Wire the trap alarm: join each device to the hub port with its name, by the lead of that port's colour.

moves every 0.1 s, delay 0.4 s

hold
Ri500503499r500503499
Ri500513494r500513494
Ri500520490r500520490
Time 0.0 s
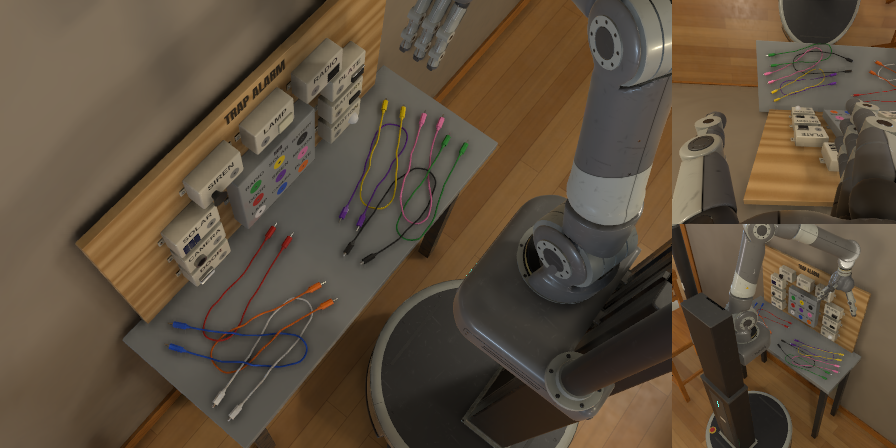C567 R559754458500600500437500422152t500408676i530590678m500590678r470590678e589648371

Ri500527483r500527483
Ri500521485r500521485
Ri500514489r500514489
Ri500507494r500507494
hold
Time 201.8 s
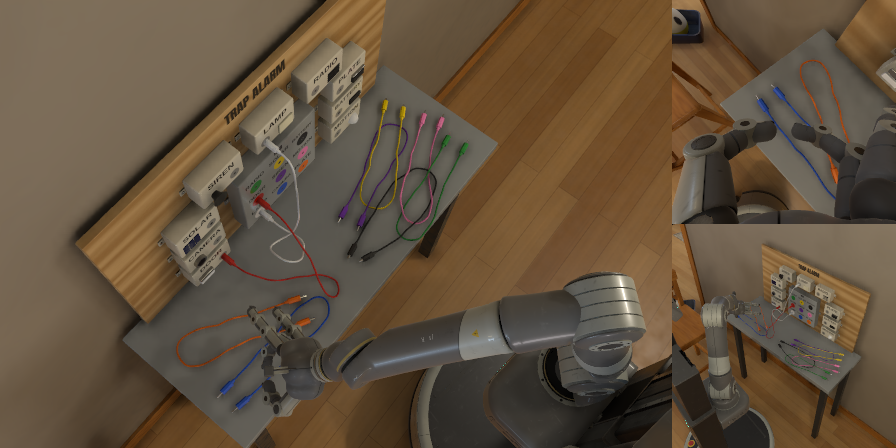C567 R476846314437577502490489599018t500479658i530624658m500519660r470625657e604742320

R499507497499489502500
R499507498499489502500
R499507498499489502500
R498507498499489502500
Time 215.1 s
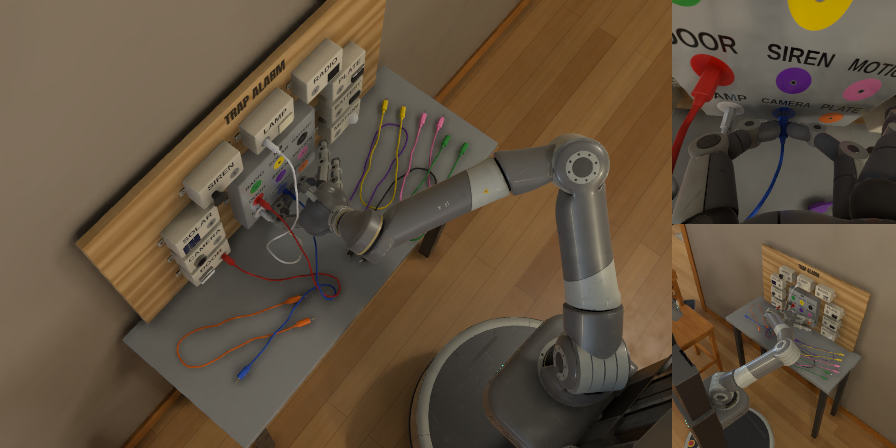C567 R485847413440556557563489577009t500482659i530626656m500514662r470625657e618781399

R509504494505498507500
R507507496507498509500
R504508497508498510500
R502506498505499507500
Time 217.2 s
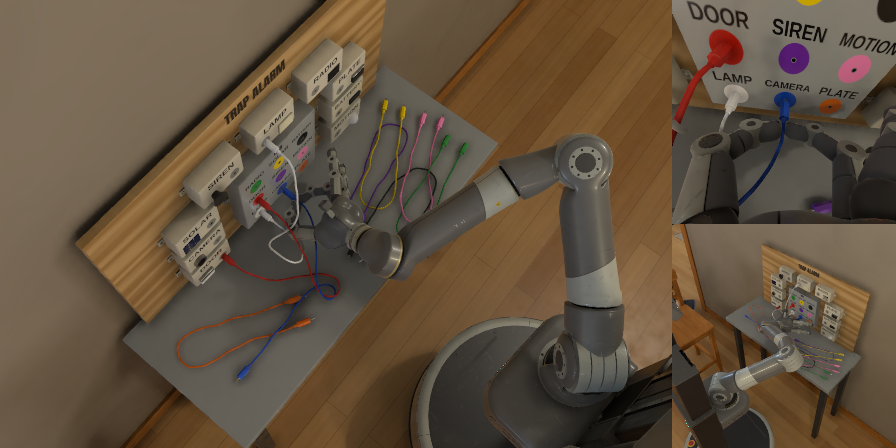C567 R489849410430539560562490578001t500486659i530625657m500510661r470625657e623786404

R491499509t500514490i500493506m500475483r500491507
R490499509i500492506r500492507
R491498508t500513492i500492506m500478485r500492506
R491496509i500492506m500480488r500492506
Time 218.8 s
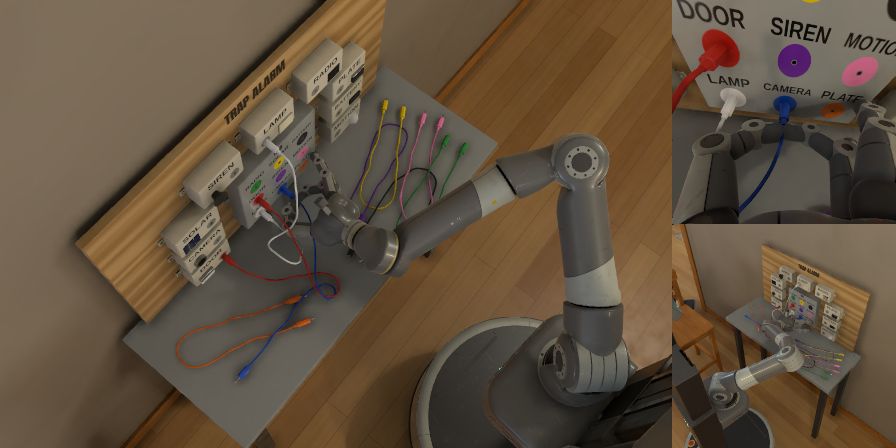C567 R487850412430539560562490578000t500489656i530598675m500505658r470597675e621787404

Rr500500499
R499496501t500506496i500507496m500488492r500508496
Rt500497500i500517490m500502499r500520489
R500496500t500490503i500516490m500513502r500522487
Rt500489503i500516489m500515503r500520486
Rt500489502i500513490m500514502r500513490
R503500499t500494501m500505501r500508493e502502501
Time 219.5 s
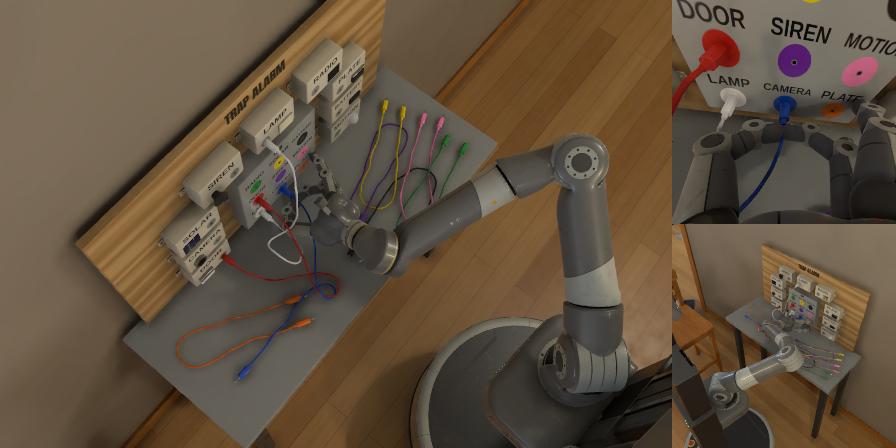C567 R487850412430539560562490578000t500489656i530598675m500506658r470596675e621787404

R514498493t500496500i500506495r500504497e510497499
R527494486499500499500m500498500e520487494
R539486480498500497500t500501500e531475486
R547479477496501495500e541466478
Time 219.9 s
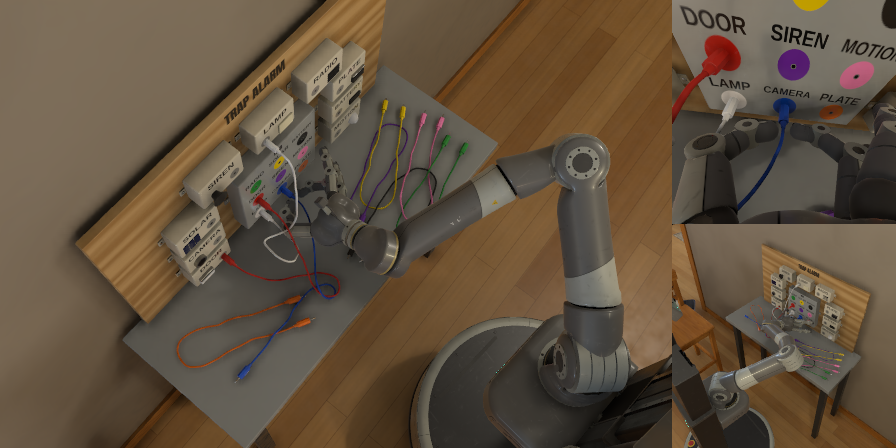C567 R487849412430539560562490578017t500479658i530618662m500519660r470621660e621786404

R548471473495501494500e547462470
R541466467494499492500e546465466
R523467456495493492500e534477474
R504473446496486494500e519492489
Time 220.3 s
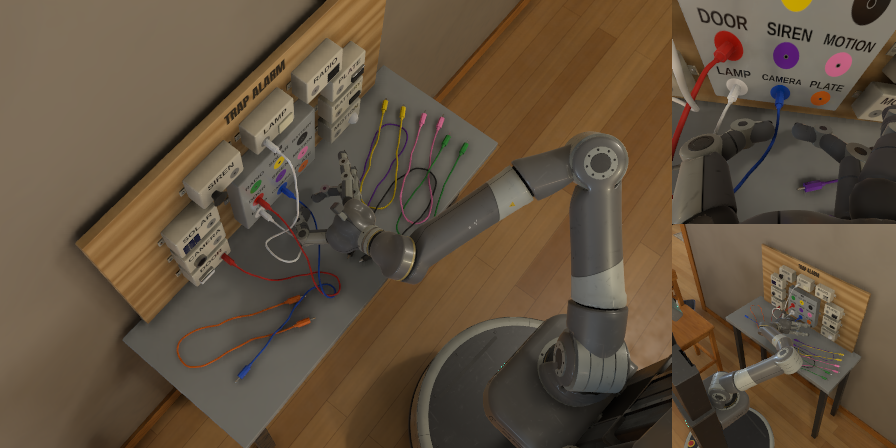C567 R498846406431541560562489578020t500476658i530624657m500520660r470625656e630781401

R488485444497479496500e504508506
R478495445499475498500e493520520
R472503449500472499500e484530529
R469509451500470500500e479538533
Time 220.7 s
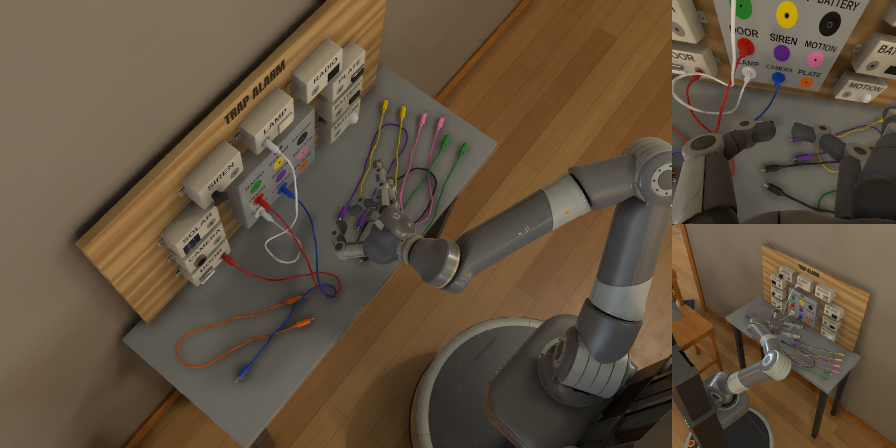C567 R515832391434552554558489581018t500478658i530624657m500519660r470625657e649768389

R468513454500468500500e474544534
R467516457500468500500e470546531
R468518462500469501500e468545526
R469519466500471501500e466545522
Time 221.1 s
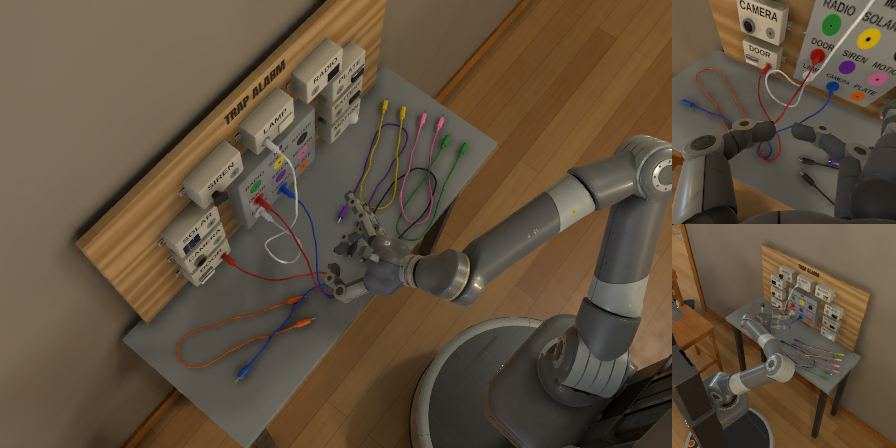C567 R507830367422556528526488596018t500478658i530624657m500519660r470625657e646774395

R471521471499474501500e464547518
R471524475499476501500e463550515
R471526479500476501500e461555511
R470530480500476502500e457565506
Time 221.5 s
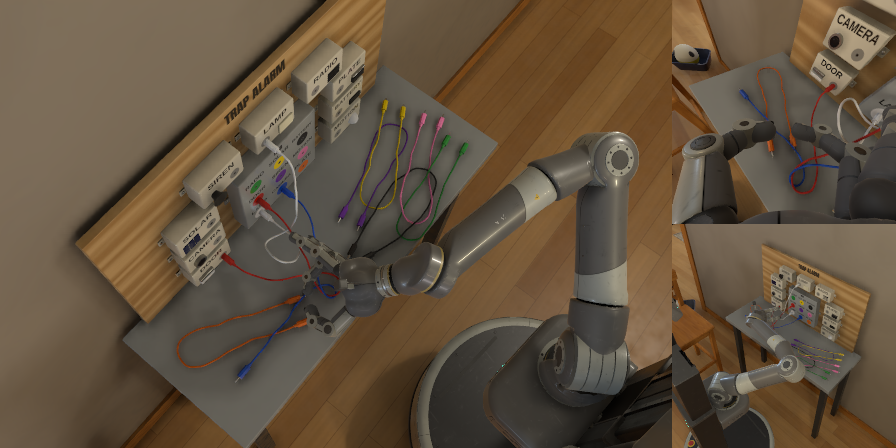C567 R494836347418556491480487597018t500478658i530624657m500519660r470625657e633791407

R470533482499477502500
R475530484499480501500
R481524483499483501500r500490510
R487516483499487500500r500486515
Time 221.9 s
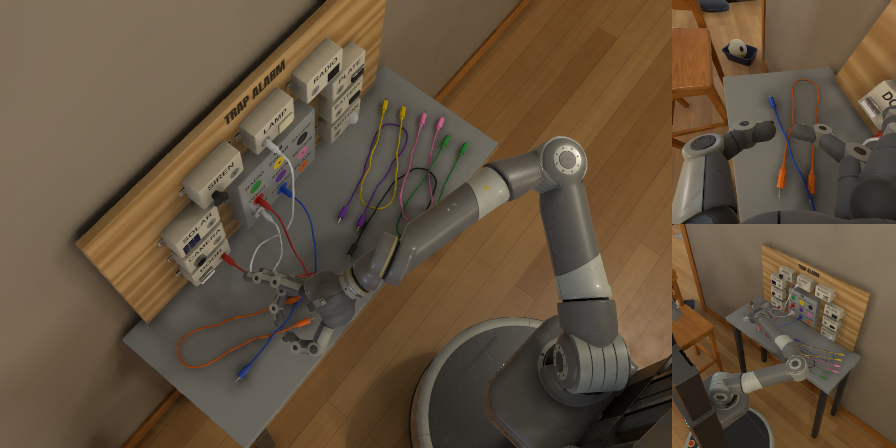C567 R482846335427556461446487583018t500478658i530624657m500519660r470625657e617812413

R493510483r500483517
R496507483498490498500r500480519
Rr500476522
Rr500474522
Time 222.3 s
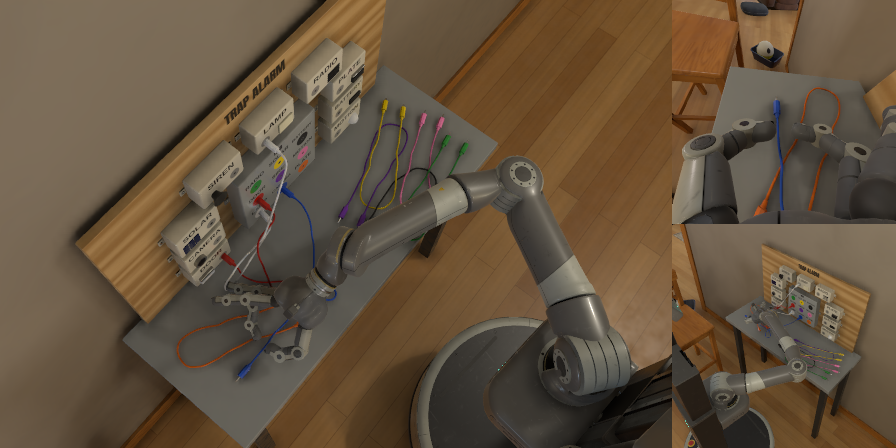C567 R472857332436554445429485568018t500478658i530624657m500519660r470637644e604833413

Rr500472524
R494507486r500470525
R493507487r500467526
Rr500465527
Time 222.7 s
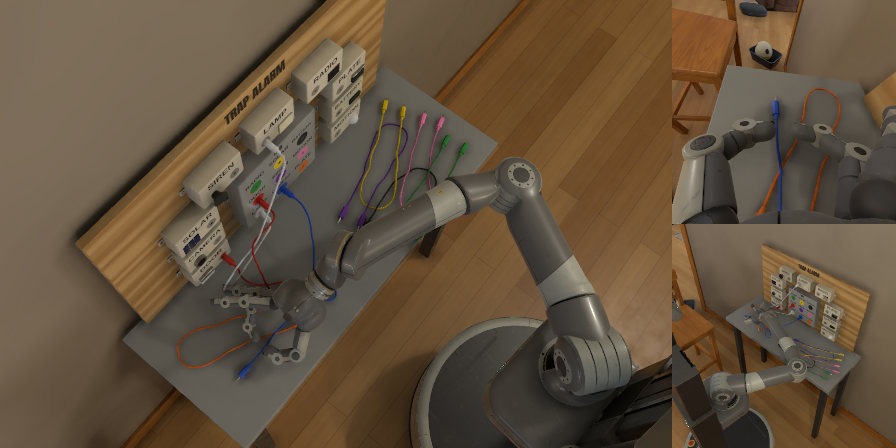C567 R471858331434553446430483569018t500478658i530624657m500519660r470635646e604833413

R490511483r500463528
R486515478r500462528
R482520473r500460529
R478524469r500459530
R478526471r500456531
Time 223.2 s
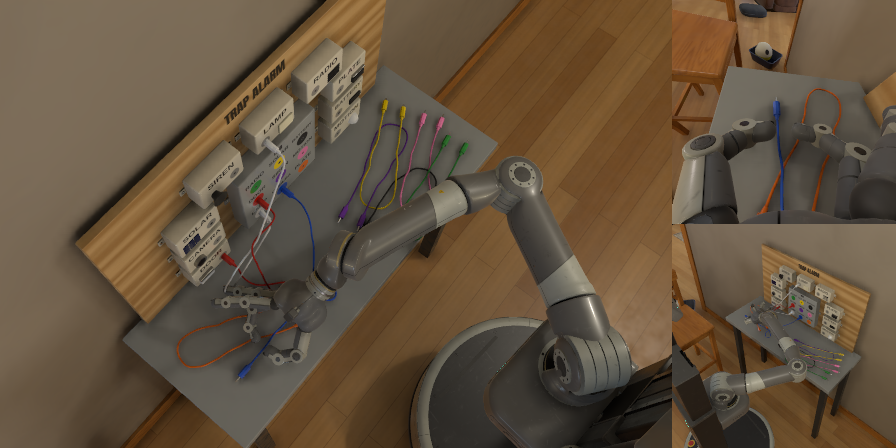C567 R472858331434553446430484569018t500478658i530624657m500519660r470634647e604832413

R473522472r500454534
R470515470494488496500r500452535
R471510467r500449537
Rr500447538
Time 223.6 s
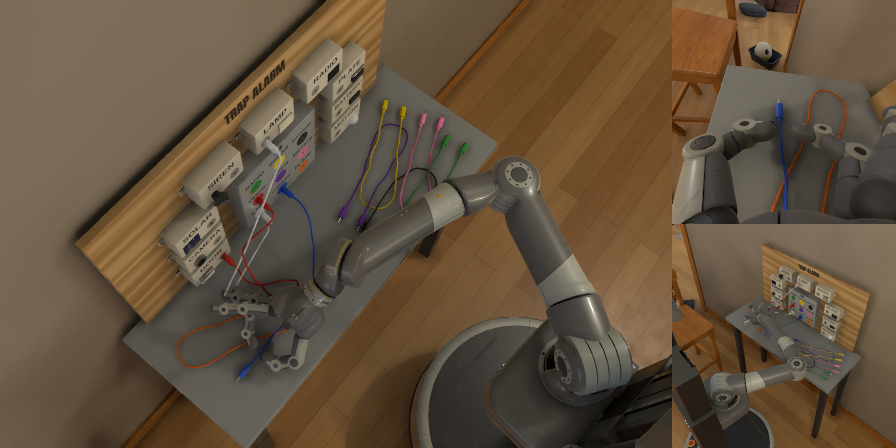C567 R471862328434553447430481569018t500478658i530624657m500519660r470636644e602830412

R473505463r500445539
Rr500443539
R497503498500500499500e500500500 B500500500
hold
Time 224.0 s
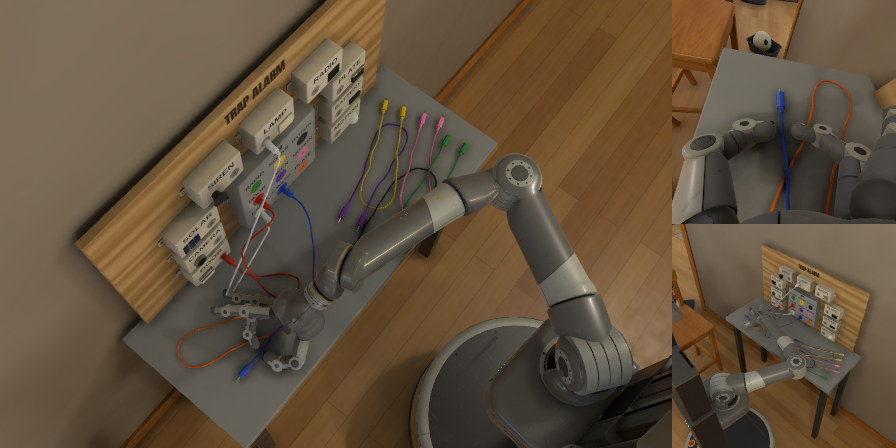C567 R471866330434557450430478568018t500478658i530624657m500519660r470637643e601827412

Rr500445536
R471504505
R480507502
hold
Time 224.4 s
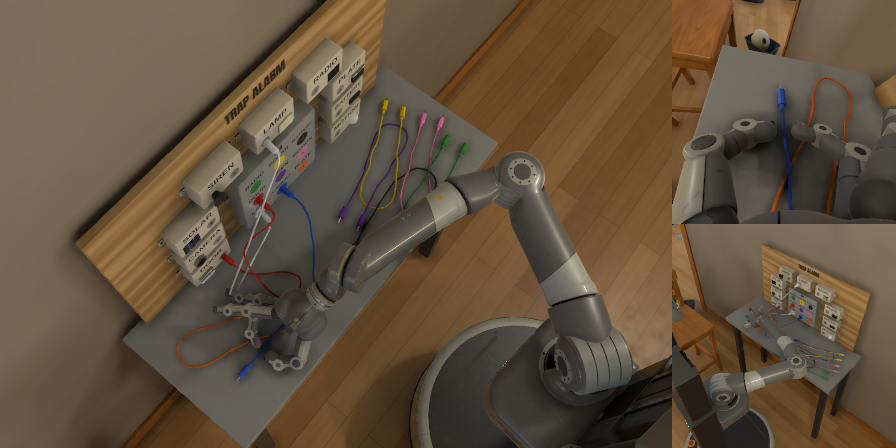C567 R474867330433557453432477569015t500481656i530624657m500519660r470635646e605821412

hold
hold
hold
hold
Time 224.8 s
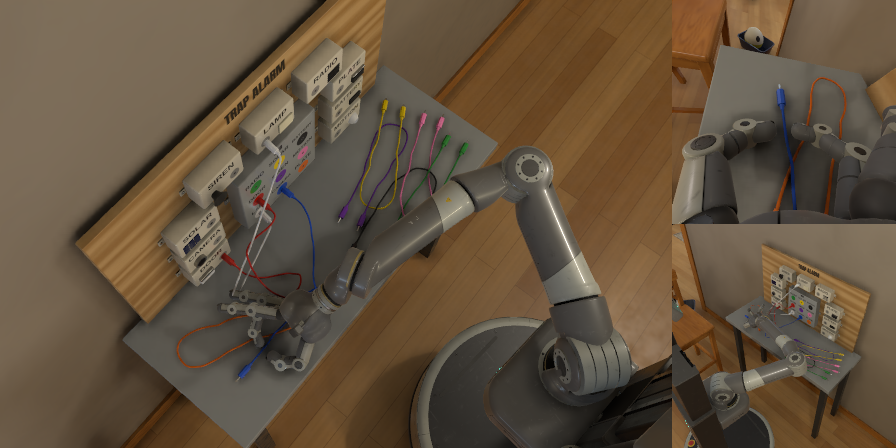C567 R473865331430556456434474571018t500478658i530624657m500519660r470631650e605818412

hold
R495504496496493496500
R499498500495493495500
R503492505493493495500
